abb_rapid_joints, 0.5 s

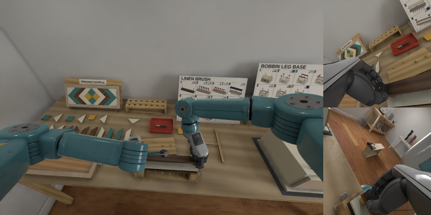R joints 87 15 -107 79 110 -98 -139, 387 -120 920, 0 0 -100, -92 -39 0, 24, tips 15 26 124, 21 65 126, 4 65 125. L joints 68 29 -94 125 27 -108 117, 391 114 921, 1 0 -100, -91 -42 -1, 23, tips 16 -27 125, 21 -65 126, 4 -65 125. Torso joints 361. Base. Camera 133 4 1424, 74 4 -67, 5 -100 0
T_ROB_R: MoveAbsJ [87.2,15.2,-107.0,79.4,110.4,-98.0,-139.3], vmax, fine, tool0;
T_ROB_R: g_MoveTo 24.0;
T_ROB_R: Set_thumb [14.9,26.1,124.4];
T_ROB_R: Set_index [21.3,65.0,126.1];
T_ROB_R: Set_middle [4.2,65.1,125.3];
T_ROB_L: MoveAbsJ [67.7,29.2,-94.4,125.0,27.1,-108.2,116.7], vmax, fine, tool0;
T_ROB_L: g_MoveTo 22.9;
T_ROB_L: Set_thumb [15.6,-26.8,125.0];
T_ROB_L: Set_index [20.8,-65.0,125.9];
T_ROB_L: Set_middle [4.0,-64.5,125.2];
Set_torso [361.3];
Set_base [0.0,0.0,0.0];

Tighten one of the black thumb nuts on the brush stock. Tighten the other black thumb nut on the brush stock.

T_ROB_R: MoveAbsJ [84.8,29.0,-102.9,84.7,120.1,-78.1,-105.0], vmax, fine, tool0;
T_ROB_R: g_MoveTo 5.0;
T_ROB_R: Set_thumb [17.5,45.3,119.1];
T_ROB_R: Set_index [20.2,50.3,121.5];
T_ROB_R: Set_middle [4.2,60.8,123.0];
T_ROB_L: MoveAbsJ [77.9,46.4,-104.9,129.7,26.2,-63.7,75.6], vmax, fine, tool0;
T_ROB_L: g_MoveTo 4.5;
T_ROB_L: Set_thumb [17.1,-46.8,118.3];
T_ROB_L: Set_index [20.8,-51.3,121.4];
T_ROB_L: Set_middle [3.9,-60.6,123.1];
Set_base [0.0,0.1,0.0];
